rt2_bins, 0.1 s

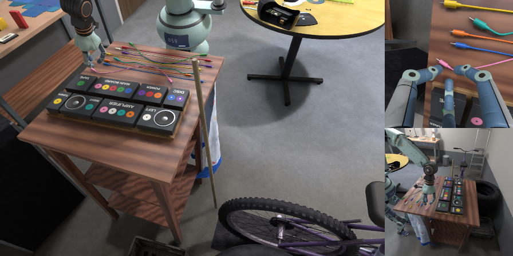R 516 -199 930, -11 -23 -97, 38 89 -26, 25, tips 0 -22 147, 17 10 147, -17 10 147. Base. Camera 1195 456 1478, -60 -21 -77, -27 96 -5

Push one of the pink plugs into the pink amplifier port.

0 128 128 127 128 129 127 255 128 131 128 128 128 128 128 128 128 128 128 128
